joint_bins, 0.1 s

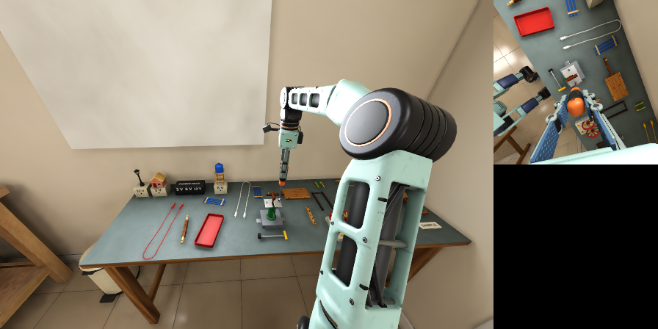R joints 43 27 42 77 -18 82 -71, 538 -132 300, 2 -1 -100, 94 -34 2, 32. Torso joints 307. Base. Camera 8 119 667, 84 -16 -51, -18 -98 0

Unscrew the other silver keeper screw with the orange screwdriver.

132 131 136 127 124 130 87 0 128 128 128 128
